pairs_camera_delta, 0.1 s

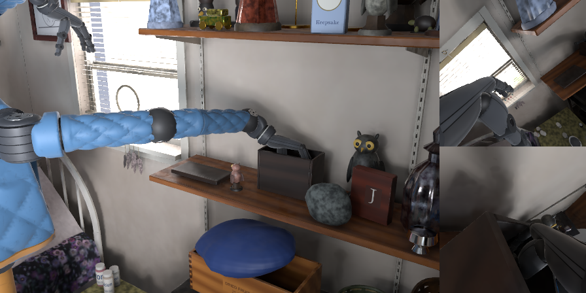R 235 81 1304, 26 96 4, 96 -25 -13, 18, tips 16 26 124, 25 59 125, 6 61 125, -13 53 121. L -451 -300 1349, 1 95 32, -59 27 -76, 96, tips 17 13 122, 29 -106 124, 6 -107 125, -18 -107 121. Camera 563, -2 -95 -32

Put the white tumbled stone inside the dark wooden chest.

R: position x=+0 y=+5 z=+2 rotation rx=+0.1 ry=-0.1 rz=-0.1 grip=-15 thumb thumb_x=+1 thumb_y=+10 thumb_z=-2 index index_x=+0 index_y=-5 index_z=-2 middle middle_x=+0 middle_y=-6 middle_z=-2 ring ring_x=+0 ring_y=+0 ring_z=+0 | L: position x=+0 y=+0 z=+0 rotation rx=+0.0 ry=+0.0 rz=-0.1
